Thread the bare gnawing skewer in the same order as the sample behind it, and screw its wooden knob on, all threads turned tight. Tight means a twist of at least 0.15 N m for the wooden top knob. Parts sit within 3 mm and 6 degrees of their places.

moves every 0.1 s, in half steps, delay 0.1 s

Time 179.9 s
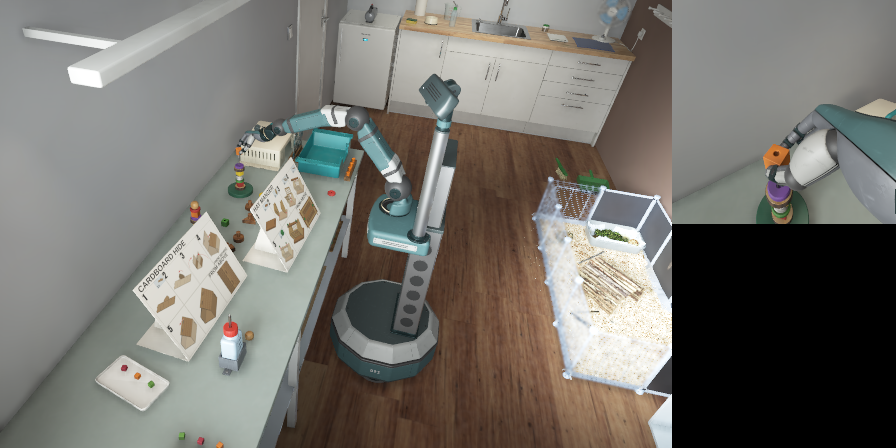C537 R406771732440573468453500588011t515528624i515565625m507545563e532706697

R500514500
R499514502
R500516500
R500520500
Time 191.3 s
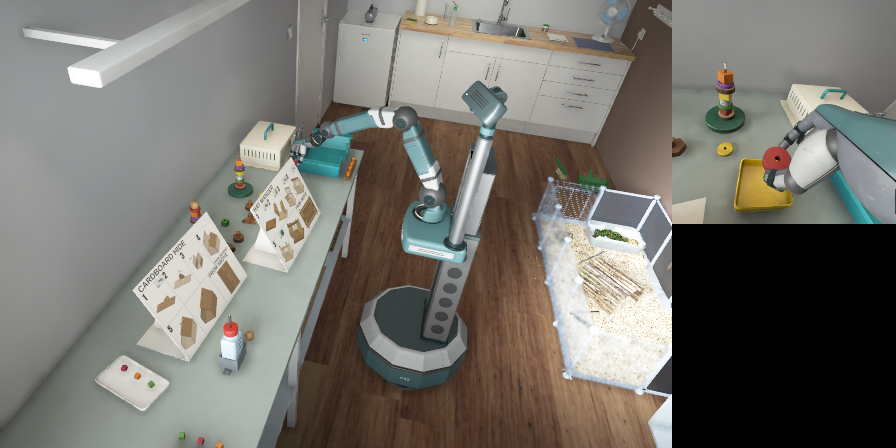C537 R468779733470592476439501580020t515522624i515570625m507545563e578700689

R496496499500500503500
hold
hold
B501500500
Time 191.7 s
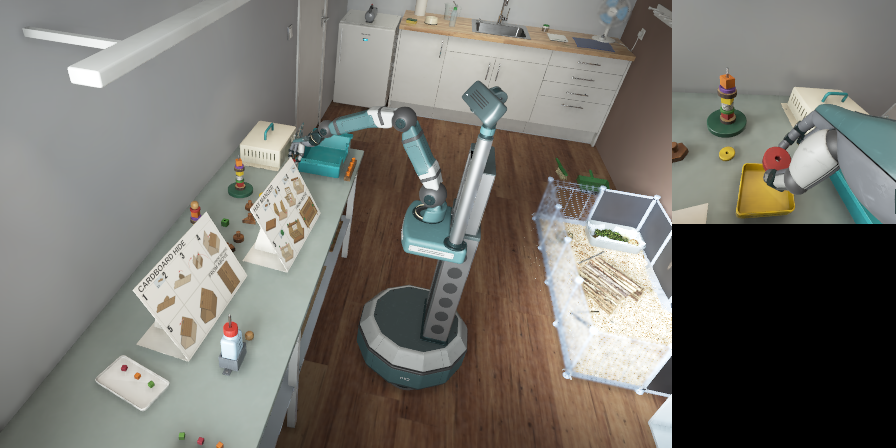C537 R467779732469592476439500580020t515522624i515570625m507545563e578700689

B508500500
B522500500
B537500500
B549500500
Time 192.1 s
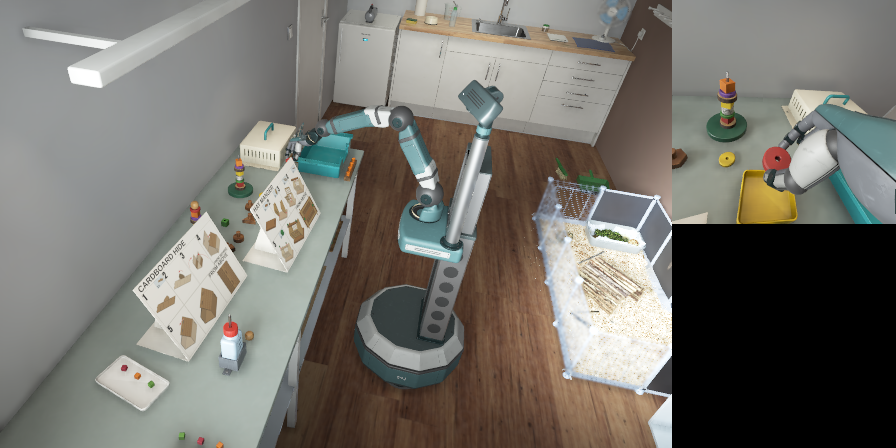C537 R459779734468592476439500580020t515522624i515570625m507545563e570699691

B555500500
B556500500
B552500500
B544500500
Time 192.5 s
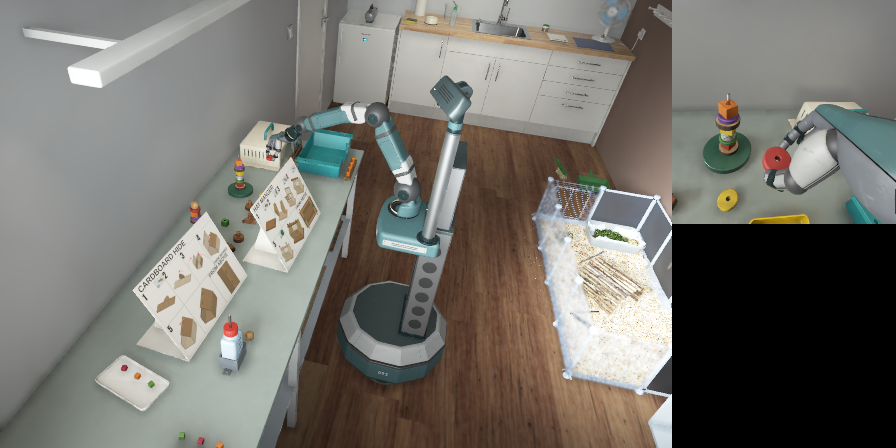C537 R435779740469592476439500580020t515522624i515570625m507545563e547700697

B532500500
B517500500
R503496500500500500500
hold
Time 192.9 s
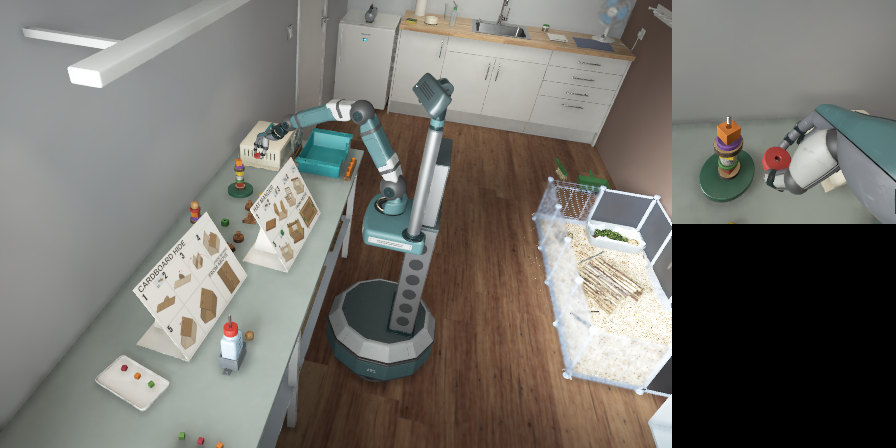C537 R427779742469592476439500580020t515522624i515570625m507545563e538700699

hold
hold
hold
hold
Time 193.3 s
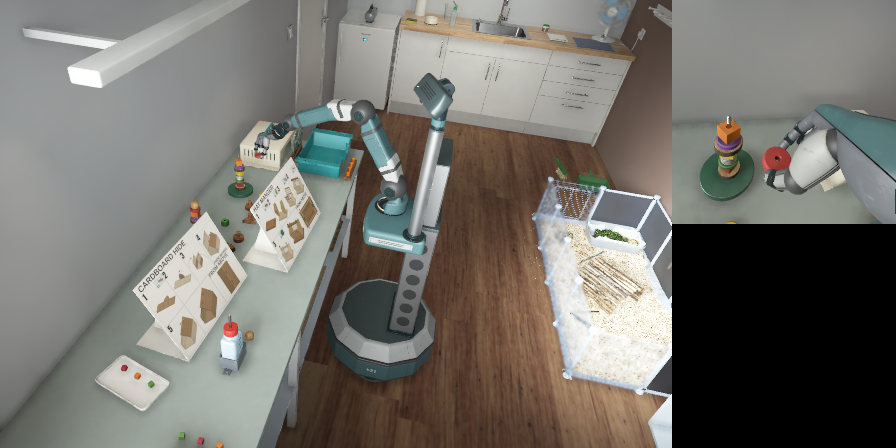C537 R427779742469592476439500580020t515522624i515570625m507545563e538700699

hold
R491494496
R479486492500498500500
R463476486500494500500
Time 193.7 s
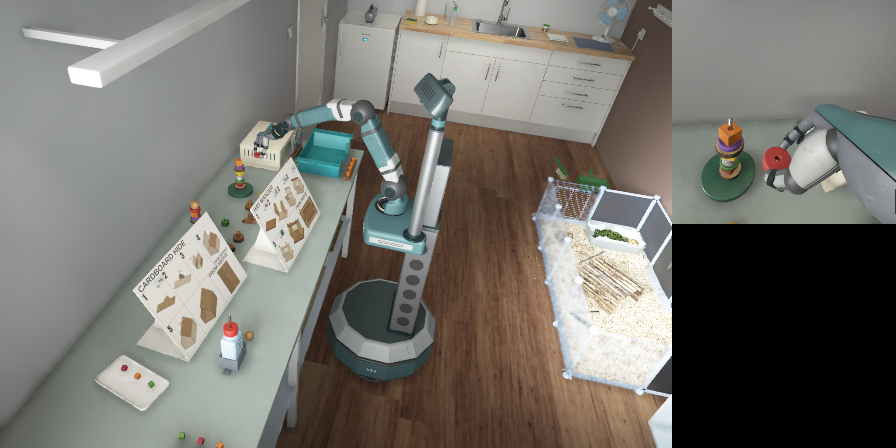C537 R425777741469592476439500579020t515522624i515570625m507545563e537700699

R451468482500494500500
R447462481500494500500t502513498
R450462483500494500500
R463478486
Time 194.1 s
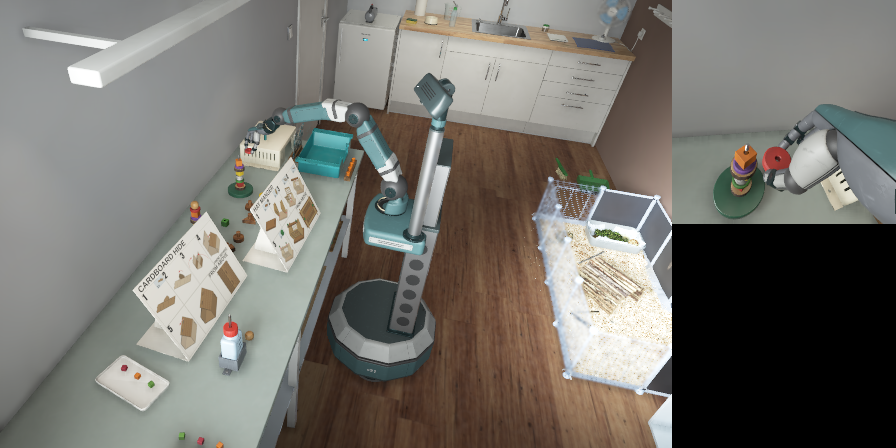C537 R414770737471592474435500576020t515522624i515570625m507545563e531704699

R479496492500498500500
R491502496
hold
R500500500500500503500
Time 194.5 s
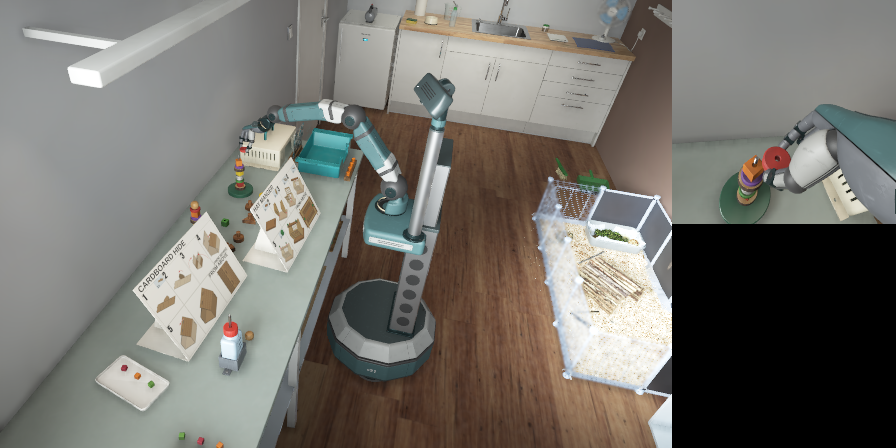C537 R411769736471592474434501575020t516522624i515570625m507545563e529705699

R500500500
R500500500500500500500
hold
hold
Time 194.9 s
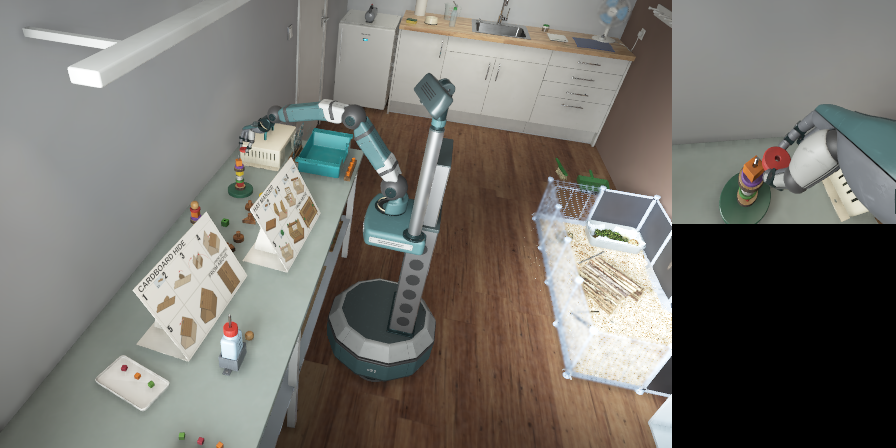C537 R411769736470592474434500575020t516522624i515570625m507545563e529705699

R492500494500498500500
R484502488
R479506485500496500500
R480506483500496500500
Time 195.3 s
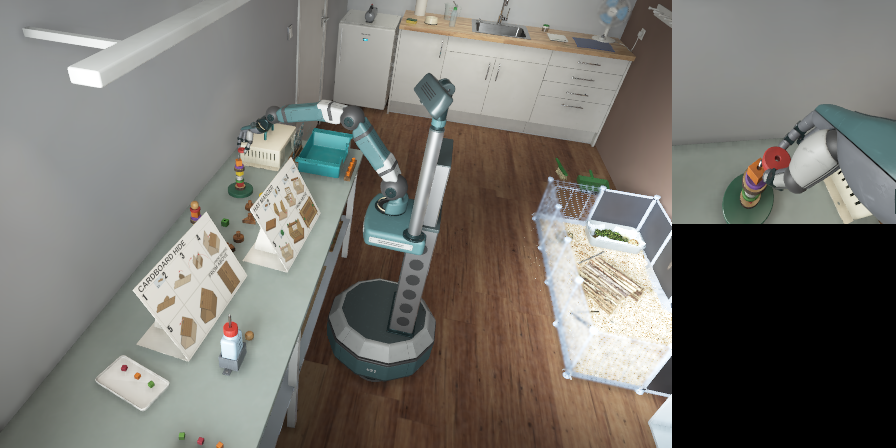C537 R408770734471592474433500574020t516522624i515570625m507545563e527707699

R483508485500496500500
R489510492
R495512496
R498514499
